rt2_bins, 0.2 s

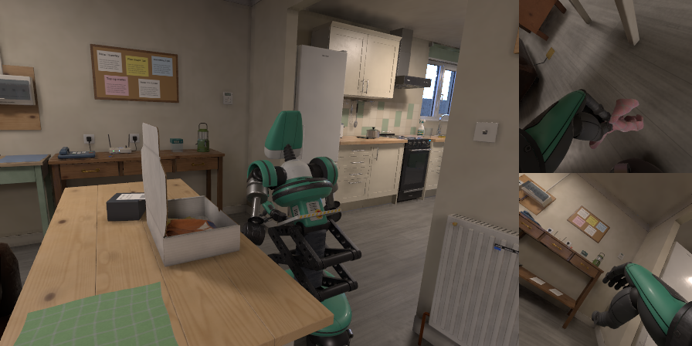R 481 27 576, 87 9 -48, 48 6 88, 59, tips 15 10 124, 21 84 126, 4 84 125, -12 84 122, -28 85 109. L 234 362 223, -11 -31 -94, -21 -92 33, 0, tips 15 -40 125, 22 -50 126, 3 -48 126, -13 -47 122, -27 -49 110. Base. Camera -1098 905 1205, 86 -47 -21, -48 -88 3

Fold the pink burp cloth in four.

0 128 128 128 128 128 128 100 128 128 128 128 128 128 128 128 128 128 128 128 128 128 128 142 127 150 131 125 112 255 128 128 128 128 128 128 128 128 128 128 128 128 128 128 128 128 128 128
